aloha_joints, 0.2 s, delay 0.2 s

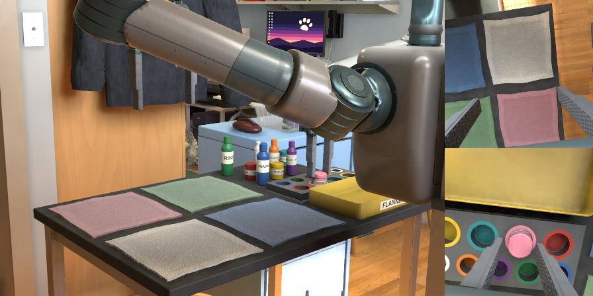R joints 101 45 -109 125 -90 77 -99, 489 -204 823, 0 0 -100, 3 100 0, 54. L joints 136 59 -112 116 118 -97 54, 473 340 1074, 0 0 -100, 0 100 0, 128. Torso joints 595. Base. Camera -639 1108 1274, 75 -63 -22, -64 -77 1
[2.368, 1.033, -1.948, 2.022, 2.060, -1.692, 0.944, 1.00, 1.760, 0.783, -1.897, 2.189, -1.578, 1.336, -1.725, 0.42, 0.595, 0.000, 0.000, 0.000]

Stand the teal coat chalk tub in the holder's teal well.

[2.369, 1.032, -1.947, 2.021, 2.061, -1.693, 0.943, 1.00, 1.809, 0.872, -1.875, 2.051, -1.496, 1.391, -1.963, 0.45, 0.594, 0.000, 0.000, 0.000]
